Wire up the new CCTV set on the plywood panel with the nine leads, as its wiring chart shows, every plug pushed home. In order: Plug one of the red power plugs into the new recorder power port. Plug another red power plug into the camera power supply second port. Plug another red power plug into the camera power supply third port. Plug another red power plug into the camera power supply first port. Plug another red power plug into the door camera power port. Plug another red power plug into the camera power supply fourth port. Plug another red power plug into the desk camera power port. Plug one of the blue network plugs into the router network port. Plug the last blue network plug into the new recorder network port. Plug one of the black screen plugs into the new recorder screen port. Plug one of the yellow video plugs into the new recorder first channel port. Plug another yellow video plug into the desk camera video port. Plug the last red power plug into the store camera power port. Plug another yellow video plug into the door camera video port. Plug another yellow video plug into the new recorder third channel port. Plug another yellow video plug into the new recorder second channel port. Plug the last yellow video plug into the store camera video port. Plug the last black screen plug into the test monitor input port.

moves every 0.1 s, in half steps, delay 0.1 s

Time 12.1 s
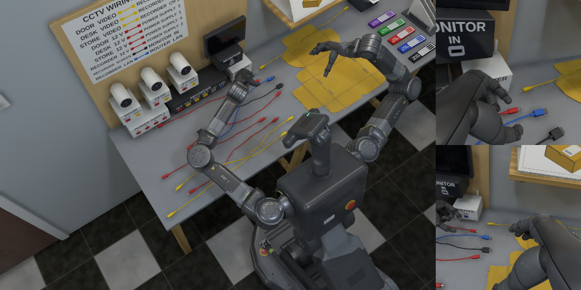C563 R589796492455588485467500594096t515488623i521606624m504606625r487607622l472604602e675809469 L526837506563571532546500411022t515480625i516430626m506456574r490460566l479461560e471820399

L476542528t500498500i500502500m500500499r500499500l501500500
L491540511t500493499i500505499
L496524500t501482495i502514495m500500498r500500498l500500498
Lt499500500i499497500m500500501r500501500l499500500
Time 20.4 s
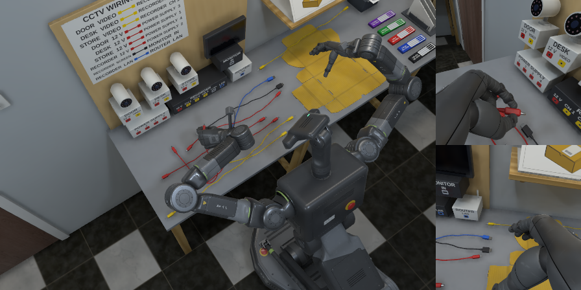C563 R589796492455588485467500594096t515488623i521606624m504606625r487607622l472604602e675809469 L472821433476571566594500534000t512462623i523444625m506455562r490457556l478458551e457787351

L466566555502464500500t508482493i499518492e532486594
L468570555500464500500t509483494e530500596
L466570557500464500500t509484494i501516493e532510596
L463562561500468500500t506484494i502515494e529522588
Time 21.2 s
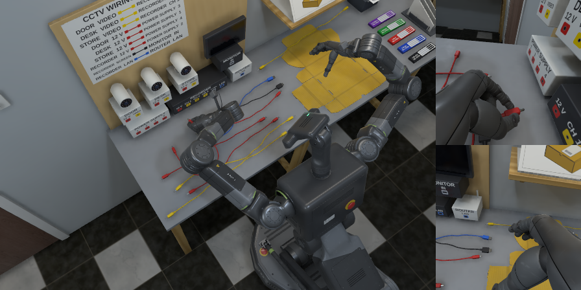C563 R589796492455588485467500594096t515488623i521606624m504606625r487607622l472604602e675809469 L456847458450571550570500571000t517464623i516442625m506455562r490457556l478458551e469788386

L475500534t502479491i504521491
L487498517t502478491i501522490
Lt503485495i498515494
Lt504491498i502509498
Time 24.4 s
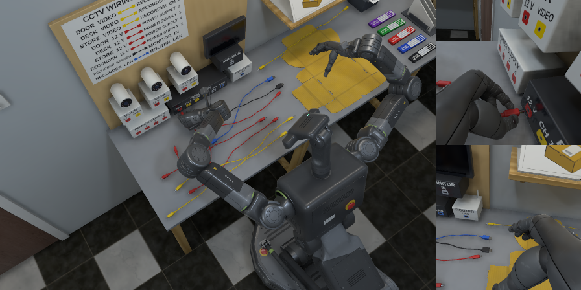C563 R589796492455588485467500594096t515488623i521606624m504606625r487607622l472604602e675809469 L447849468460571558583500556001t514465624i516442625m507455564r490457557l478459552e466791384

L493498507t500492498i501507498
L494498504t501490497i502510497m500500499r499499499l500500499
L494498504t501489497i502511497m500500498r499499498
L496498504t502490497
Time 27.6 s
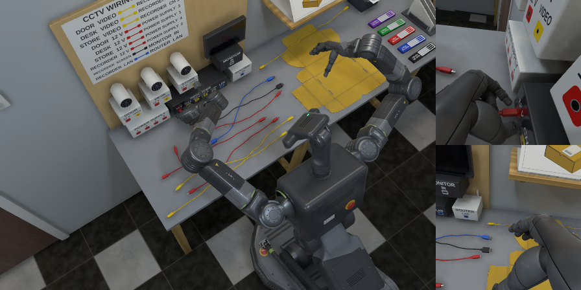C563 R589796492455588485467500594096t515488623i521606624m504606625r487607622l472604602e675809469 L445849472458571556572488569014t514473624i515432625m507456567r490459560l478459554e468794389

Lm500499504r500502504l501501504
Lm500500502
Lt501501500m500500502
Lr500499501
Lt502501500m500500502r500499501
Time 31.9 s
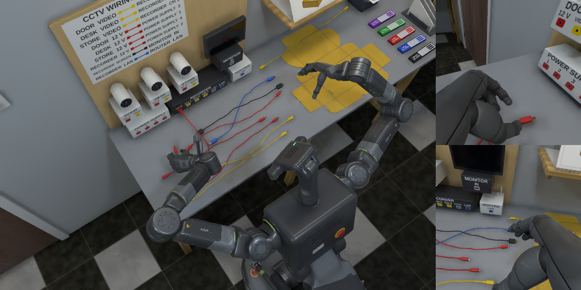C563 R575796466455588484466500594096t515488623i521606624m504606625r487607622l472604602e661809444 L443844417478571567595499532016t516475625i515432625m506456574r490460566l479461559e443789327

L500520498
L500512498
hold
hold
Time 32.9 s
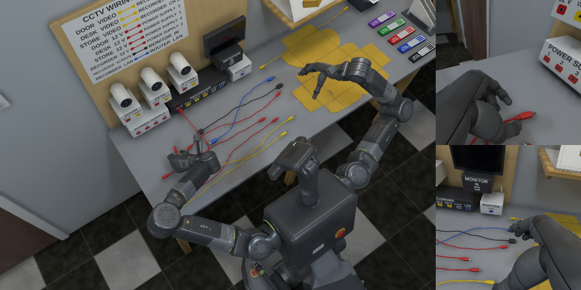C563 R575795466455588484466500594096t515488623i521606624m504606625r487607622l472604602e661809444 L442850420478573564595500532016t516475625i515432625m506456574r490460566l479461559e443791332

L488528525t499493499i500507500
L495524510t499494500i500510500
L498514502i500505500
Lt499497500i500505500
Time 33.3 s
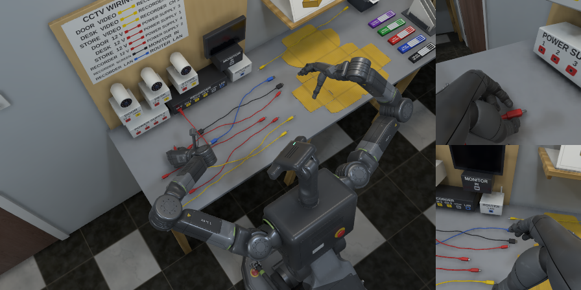C563 R575795466455588484466500594096t515488623i521606624m504606625r487607622l472604602e661809444 L439856427480577561595500532007t515469624i515438625m506456574r490460566l479461559e444794338

Lt499496500
Lt499495500
Lt500491497i502509497m500500499r500500499
Lt500484494i503517493m500500497r500500497l500500498
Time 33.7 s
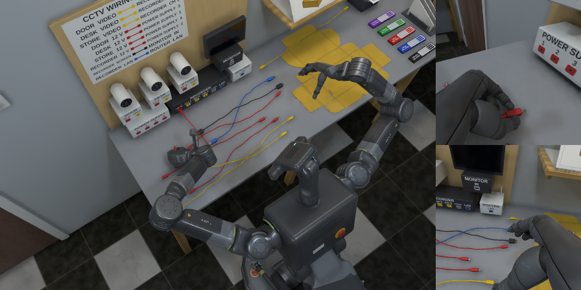C563 R575795466455588484466500594096t515488623i521606624m504606625r487607622l472604602e661809444 L439856427480576561595500532003t516467625i516442626m506456574r490460566l479461559e444794339

Lt500483494i503517493l501500497
Lt500483494i503517493m500500497r500500497
Lt501480492i504520491m500500497r500500497l501499497
Lt500480492m500500497
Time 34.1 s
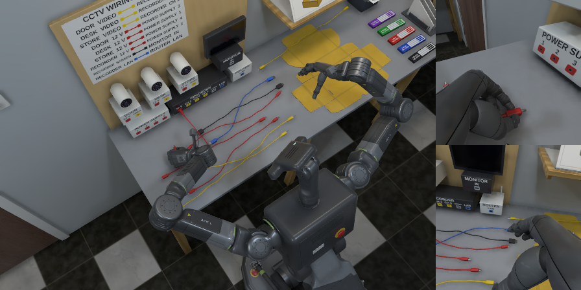C563 R575795466455588484466500594096t515488623i521606624m504606625r487607622l472604602e661809444 L439857427480576561595500532000t517465624i516444625m506456571r490460563l479461557e444794339

Lm500500497r500500497l500500498
Lm500500497l500500498
Li503519492m500500497r500499497l500500498
L500488496e504490500
L498462496498498500500t500481493i503518492m500500497l500499498e507474493
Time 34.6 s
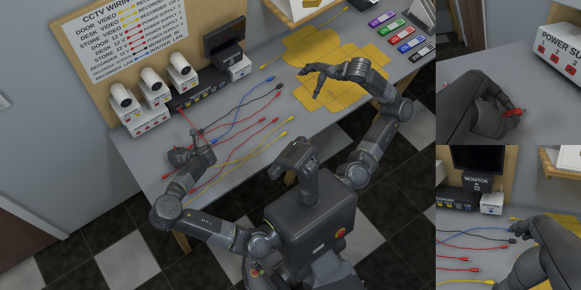C563 R575795466455588484466500594096t515488623i521606624m504606625r487607622l472604602e661809444 L439857427480576561595500532000t517465624i516444625m507456566r490460559l479460553e444794339

L482446499502492502500t501485495i503515494r500499499
L456450502506480504500t500492498i502509497m500499497
L431474510508470505500t500494499i501507498r499499499l500499499
L419492520510468505500r499499499
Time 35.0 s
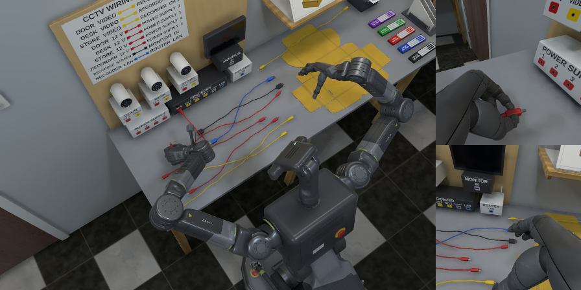C563 R575795466455588484466500594096t515488623i521606624m504606625r487607622l472604602e661809444 L435848427475576560592500538001t516465624i516443625m507455563r490458557l478459551e445790338

L424506532508474505500t501492498l500499500
L439512545t501491497i502508497
L458512550502496502500
L469506545i501509497r500499500
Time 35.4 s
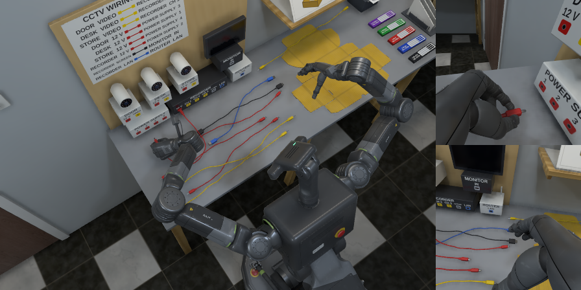C563 R575795466455588484466500594096t515488623i521606624m504606625r487607622l472604602e661809444 L419849434462572559584500554002t516465624i516443625m507455562r490458556l478458551e446794346

L480500530t501490497i501511496
Lt502485495i502515494m500500501
Lt501487496i502513495
Lt501493498i501508498
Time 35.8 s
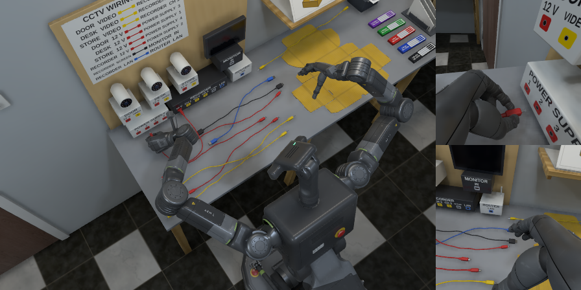C563 R575795466455588484466500594096t515488623i521606624m504606625r487607622l472604602e661809444 L414850441462571559584500554001t516465624i516443625m507455562r490457556l478458551e448796351

Lt501494498i501506498
L500500500
L496498506500498500500
L495496512502494500500m500501501r500500501l501501501
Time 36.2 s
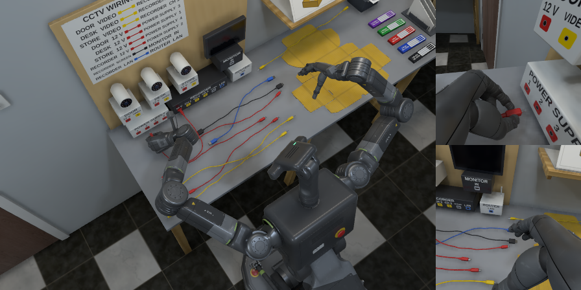C563 R575795466455588484466500594096t515488623i521606624m504606625r487607622l472604602e661809444 L414850441461571559584500554002t516466624i516443625m507455563r490457556l478458551e448796351

L493496513502492500500t501493498i501508498
L495498510t501492498r500500499
L493496509500498500500i501509497m500499499r500500499l500499499
L493496507
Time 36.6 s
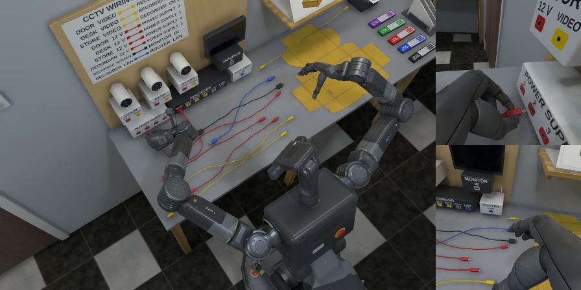C563 R575795466455588484466500594096t515488623i521606624m504606625r487607622l472604602e661809444 L413850444459571558582500558001t516466624i516443626m507456564r490457557l479459552e449797355

L494498506t501493498i501507497
L494500506i501506498
L494498506t501493498m500501501l500501501
L496498504i501507498r500500501
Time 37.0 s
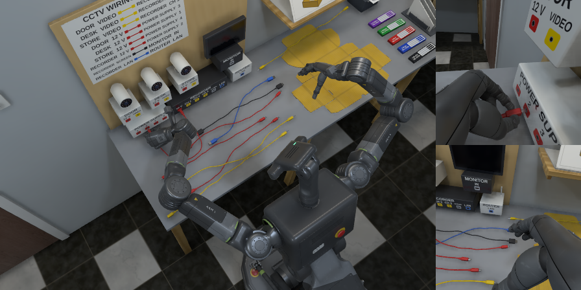C563 R575795466455588484466500594096t515488623i521606624m504606625r487607622l472604602e661809444 L411850446459571558582500558002t516466624i516443625m507455563r490457556l478458551e450798357

L496498502t501492498i501509497
Lt502490497i502510496m500500499r500500499l501500500
Lt502488497i502512496
Lt503487496i502513495
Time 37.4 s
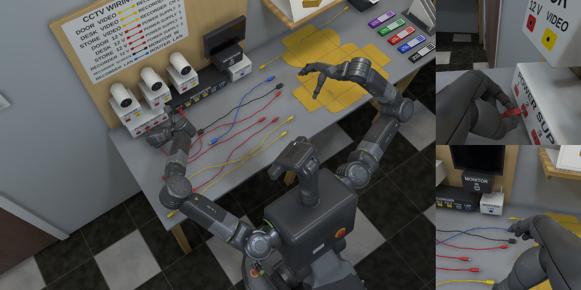C563 R575795466455588484466500594096t515488623i521606624m504606625r487607622l472604602e661809444 L411850446459571557582500558001t515465624i516443625m507456564r490457557l478459552e450798357

Lt503484494i503516494
hold
L498496500t503485495
L498492502502498500500t504482494i503519492
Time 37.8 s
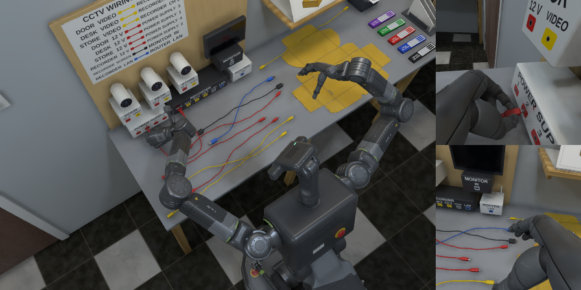C563 R575795466455588484466500594096t515488623i521606624m504606625r487607622l472604602e661809444 L411850446459571557582500558000t515464624i517443625m507455563r490457556l478459551e450798357

L496492506504494496500t505474488i505528486
L497494508505488492500t505473488i504529485
L497496510507484491500t506473488
L495496512509484491500t507473488
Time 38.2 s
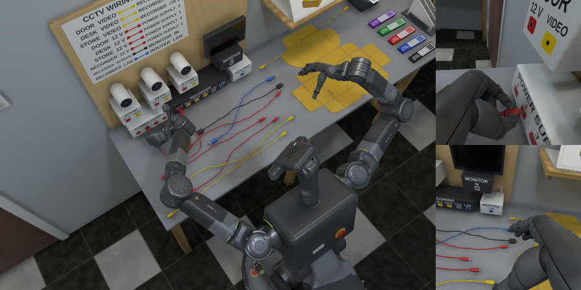C563 R575795466455588484466500594096t515488623i521606624m504606625r487607622l472604602e661809444 L411849447459571557579497562000t514463623i516443625m507455563r490457556l478459551e451798359

L493498513507490493500
L491498513504496496500
hold
L494498506502500500500
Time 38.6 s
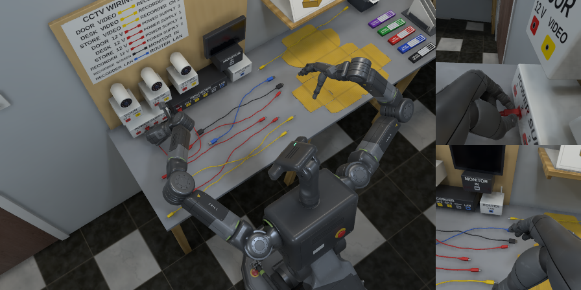C563 R575795466455588484466500594096t515488623i521606624m504606625r487607622l472604602e661809444 L410849448458571556573490567000t513463623i516443625m507455563r490457556l478459551e453800362

hold
Lt509473488i506530485
hold
L496500504
L500500498
L500500496500500500500t505486495i503516494
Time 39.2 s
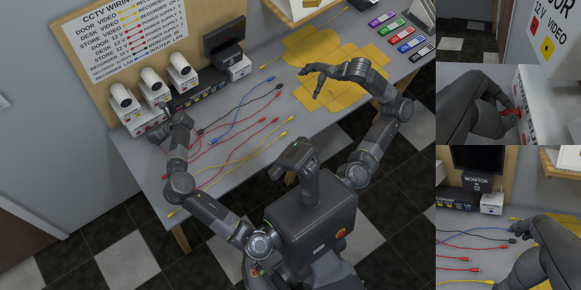C563 R575795466455588484466500594096t515488623i521606624m504606625r487607622l472604602e661809444 L410849448458571556573490568000t514463623i516443625m507455563r490457556l478459551e453800362

L500498498t499500500i500501500
Lt499501500i500499500
Lt499501500i499499500
Lt500502499i500499499
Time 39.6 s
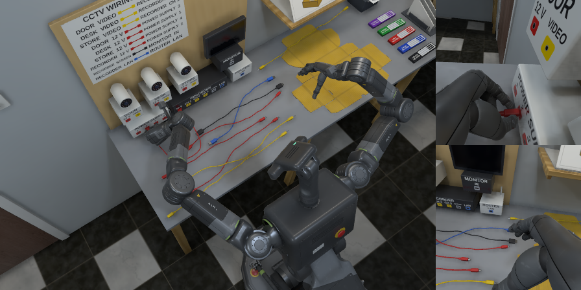C563 R575795466455588484466500594096t515488623i521606624m504606625r487607622l472604602e661809444 L410849448458571556573490568002t513465624i516440626m507455563r490457556l478459551e452799362

Lt500502500i500498500
Lt501508500i500492499m500500503r500500503l500501502
Lt501507501i499492500m500501504r500501504l500502505
Lt501505501i499495500m499501508r500502507
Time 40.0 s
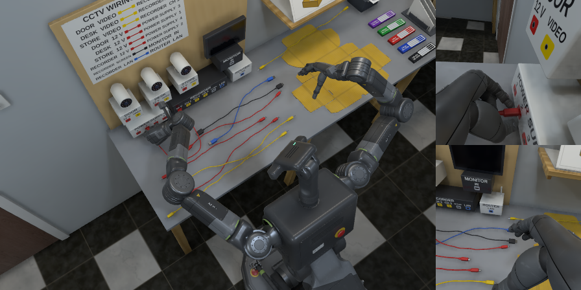C563 R575795466455588484466500594096t515488623i521606624m504606625r487607622l472604602e661809444 L410849448458571556573490568009t514470624i516435625m507456564r490458558l478459552e453799362

hold
Lt501501500r500499503l501500502
Li500501500m500500502r500500502
Lm500500502r500500502l500500502
Lm500500502r500501502l500500502
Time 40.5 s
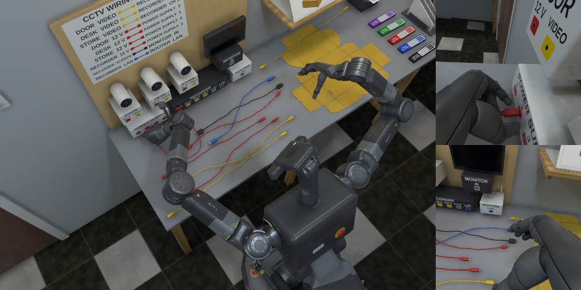C563 R575795466455588484466500594096t515488623i521606624m504606625r487607622l472604602e661809443 L410849448458571556573490568014t515473624i515432626m506457572r490459565l479461558e453799362

Lm500500502
Lm500499502
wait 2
Ri499500500m500493500r500499500
Ri497500500m500467494r500480501l501492504
Ri495500500m501445473r501448487l503463506
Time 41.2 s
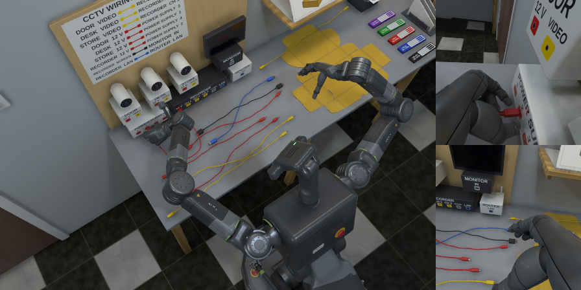C563 R575795466455588484466500594096t515488623i520606624m504601625r487605622l472604602e661809443 L410849448458571556573490568014t515474624i515432626m506456574r490460566l478461559e453799362

Ri495500500m502450457r502438457l507439486
Rm502474462r502460447l506448460
Rl504475456
Rm500498493r501499488l500497475
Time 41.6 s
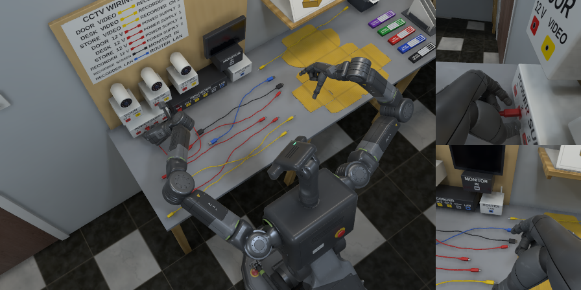C563 R575795466455588484466500594072t515488623i515605624m506544582r489540575l479539578e661809443 L410849448458571556573490568014t515474624i515432626m506456574r490460566l478461559e453799362

Rm500499494r500500498l500500492
Rr500500498l501500498
Rr500500498l501500498
Rr500500498
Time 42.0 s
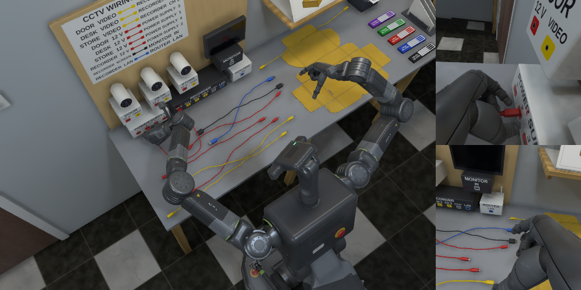C563 R575795466455588484466500594072t515488623i515605624m506543574r490540568l479539562e661809444 L410849448458571556573490568014t515474624i515432626m506456574r490460566l478461559e453799362

Rr500500498l500500498
hold
hold
Rl500500499
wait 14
L512486477
L525472458500502500500e489466463
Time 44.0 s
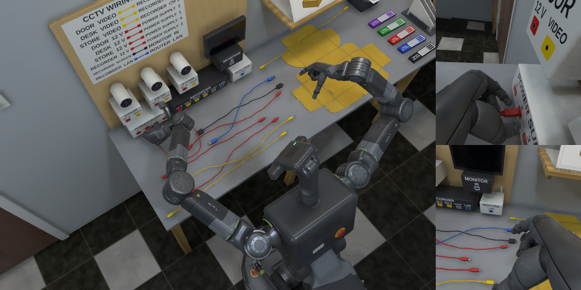C563 R575795466455588484466500594072t515488623i515605624m506543574r490540566l479539560e661809443 L411849448458571556573490568014t515474624i515432626m506456574r490460566l478461559e453799362

L534458443498512500500e481456439
L537452437496524500500e476462422
L533452437494532502500
L530456443492536503500
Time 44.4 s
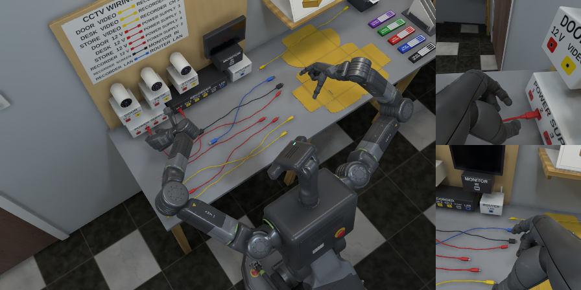C563 R575795466455588484466500594072t515488623i515605624m506543574r490540566l479539560e661809444 L418840437464572559580492559014t515474624i515432626m506456574r490460566l478461559e449791349

L530454447492538503500
L530456447492538503500
L530454445492538503500
L528456448492538501500
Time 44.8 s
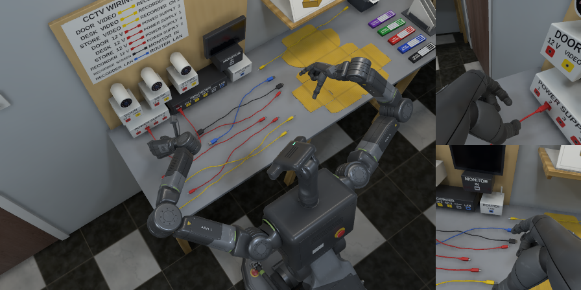C563 R575795466455588484466500594072t515488623i515605624m506543574r490540566l479539560e661809444 L425831426479575563593497536014t515474624i515432626m506456574r490460566l478461559e444788330

L528456450492538501500e490518421
L528456450492538503500e490528423
L528456448492538503500e494528428
L530456449492538503500e497532436
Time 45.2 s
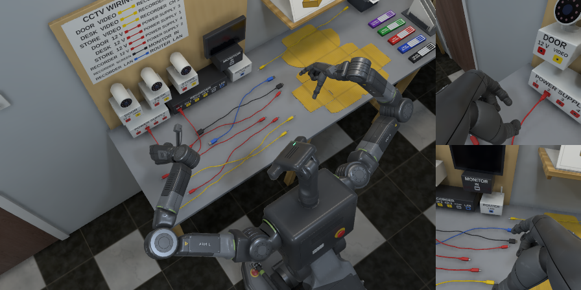C563 R575795466455588484466500594072t515488623i515605624m506543574r490540566l479539560e661809444 L431823415495578562600500509014t515474624i515432626m506456574r490460566l478461559e442791313

L530454451492538503500e498534444
L530456449492538503500e498540448
L528454450492538503500
L530458449492538503500
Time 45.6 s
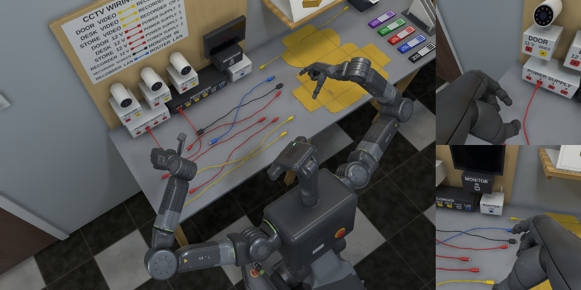C563 R575795466455588484466500594072t515488623i515605624m506543574r490540566l479539560e661809444 L438814405509582557598501482014t515474624i515432626m506456574r490460566l478461559e442798300

L530454451492538503500e503522468
L530456451492538503500
L528458452492536503500
L528456454492536503500
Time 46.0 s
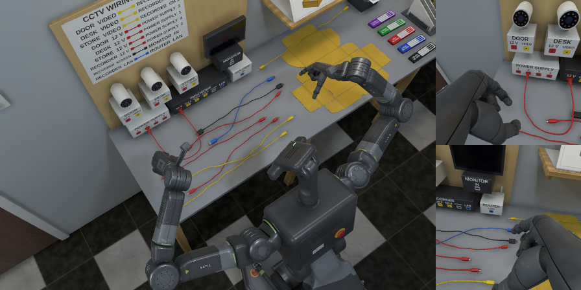C563 R575795466455588484466500594072t515488623i515605624m506543574r490540566l479539560e661809444 L444805394522585548590502456014t515474624i515432626m506456574r490460566l478461559e442803292

L527462458492532503500
L523468464494528502500
L520474470496522502500e500504498
L514480479496518500500e496504506
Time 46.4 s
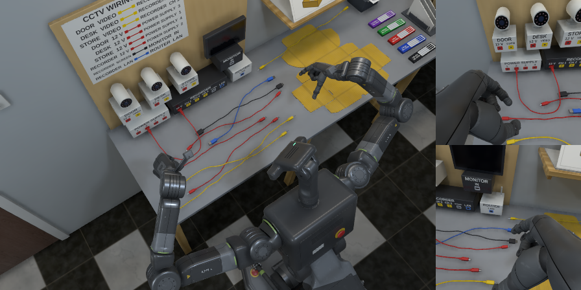C563 R575795466455588484466500594072t515488623i515605624m506543574r490540566l479539560e661809444 L450798386530587538578501437014t515474624i515432626m506456574r490460566l478461559e444803289

L507488487
hold
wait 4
L502498500
L504498502
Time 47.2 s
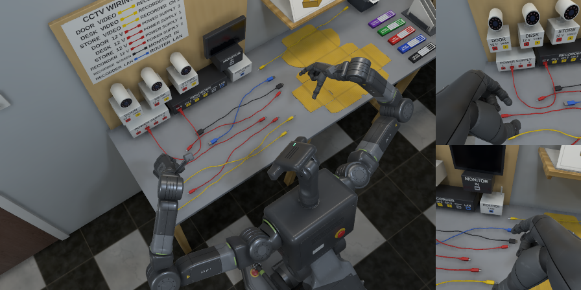C563 R575795466455588484466500594072t515488623i515605624m506543574r490540566l479539560e661809444 L451796383532588535574500433014t515474624i515432626m506456574r490460566l478461559e443804289

hold
hold
hold
B500501500
B502508500
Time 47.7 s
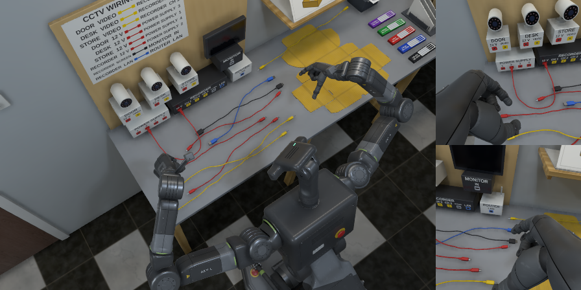C563 R575795466455588484466500594072t515488623i515605624m506543574r490540566l479539560e661809444 L451796384532588535574500433014t515474624i515432626m506456574r490460566l478461559e443804290

B504519500
B506532499
B509543498
B511552498
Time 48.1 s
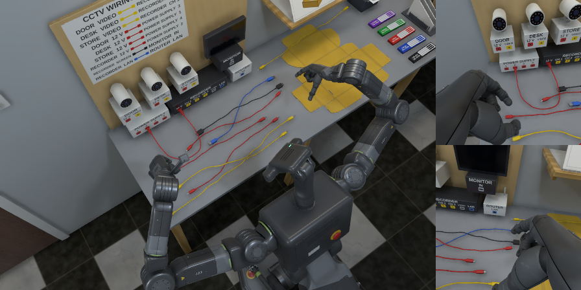C563 R569796464455588484467500594072t515488623i515605624m506543574r490540566l479539560e653809441 L445796382531588535574500433014t515474624i515432626m506456574r490460566l478461559e436804287

B512558499
B512562498
B512561498
B512559498
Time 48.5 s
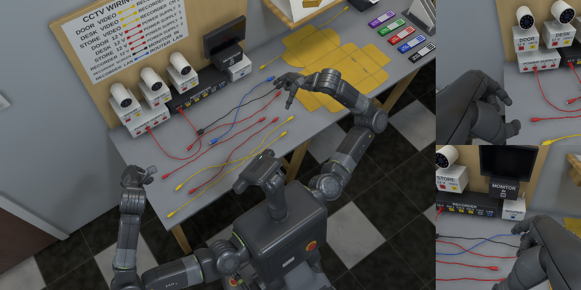C563 R545795454455588485467500594072t515488623i515605624m506543574r490540566l479539560e631809431 L421796372532588535574500433014t515474624i515432626m506456574r490460566l478461559e412804278

B511553499
B509545499
B507535499
B505524499
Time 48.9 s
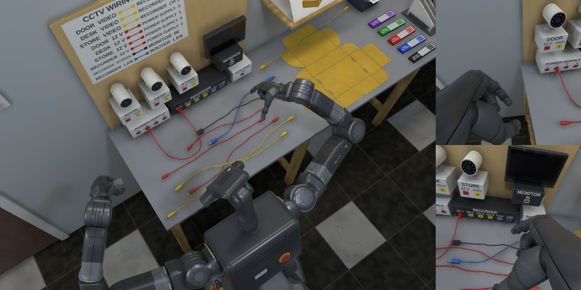C563 R522795444456588485467500595072t515488623i515605624m506543574r490540566l479539560e609809421 L398797364533588535573500432014t515474624i515432626m506456574r490460566l478461559e390804270

B502511499
hold
hold
hold
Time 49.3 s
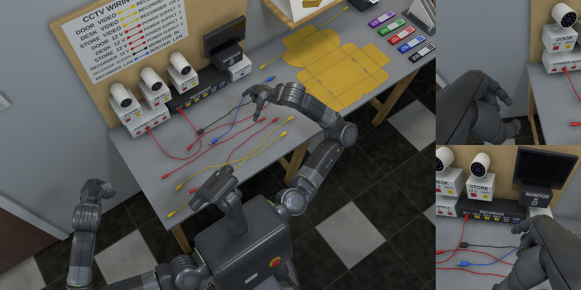C563 R518795442455588485468500595072t515488623i515605624m506543574r490540566l479539560e604809418 L393796362532588535573500432014t515474624i515432626m506456574r490460566l478461559e384804268

hold
L496500496
hold
hold
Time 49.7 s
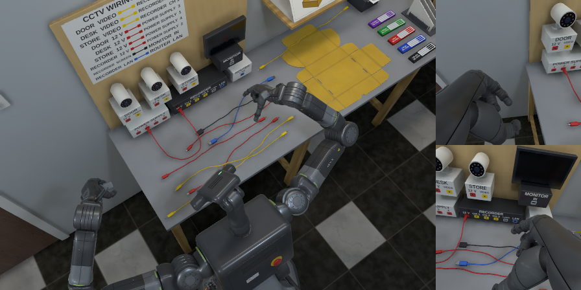C563 R518795442455588485468500595072t515488623i515605624m506543574r490540566l479539560e604809419 L393796362532588535573500432014t515474624i515432626m506456574r490460566l478461559e384804268

hold
hold
hold
R482516497498494502500t500505502i500489502
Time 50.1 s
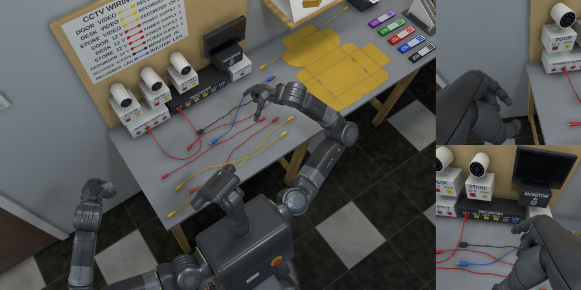C563 R518795442455588485468500595072t515488623i515605624m506543574r490540566l479539560e604809419 L394796362532588535573500432014t515474624i515432626m506456574r490460566l478461559e384804268

R460536497496488506500t500510502i500484502
R438554497495482508500t500510501i500485501
R426562498493480511500t500512500i500489500
R419570496493478511500t500510500i500489500
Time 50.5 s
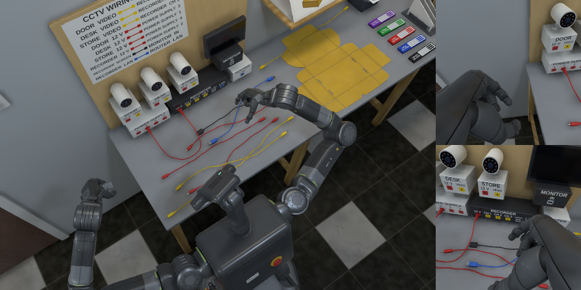C563 R508804442453586478459501591053t515498625i515589626m506543574r490540566l479539560e603811420 L394796362532588535573500432014t515474624i515432626m506456574r490460566l478461559e384804268

R415574497493478511500t500511500i500489500
R415572497493476513500t500511500i500489500
R415572497493476513500t500510500i500488500
R417572497493478513500t500509500i500494500e458528525
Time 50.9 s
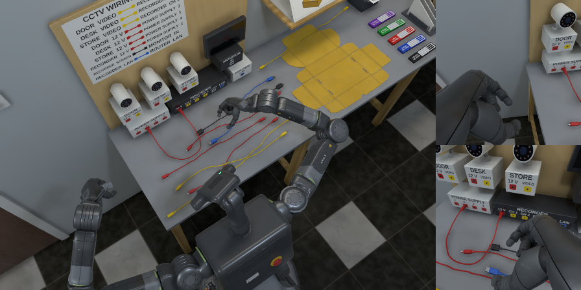C563 R490819441452580465444502583032t515512625i515575626m506543574r490540566l479539560e598816424 L393796362532588535573500432014t515474624i515432626m506456574r490460566l478461559e384804268

R415572497493478511500t500509500i500495500e456526526
R417570497493478511500t500506500i500498500e448534526
R421568496495478512500t500507499i501489498m500500499r500500499l500501499e442540525
R430564498495482510500t500502500i500499500m500501500r500501500l500501500
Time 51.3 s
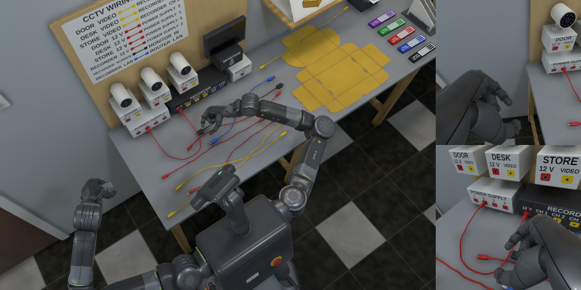C563 R473834440453575453431502572019t515522625i515569626m506543574r490540566l479539560e588823430 L393796362532588535573500432014t515474624i515432626m506456574r490460566l478461559e384804268

R444556498495486508500t500504499i500497499
R466548499496492506500t500501500i499504500r500500501l501500500
R486542497
R500524498
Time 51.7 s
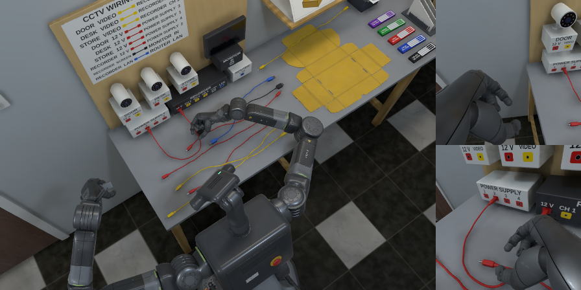C563 R462846440454571446424500565015t515525624i515566625m506544574r490540566l479540560e579830433 L393796362532588535573500432014t515474624i515432626m506456574r490460566l478461559e384804268

hold
hold
hold
R500498500500498500500
R498500498502498498500
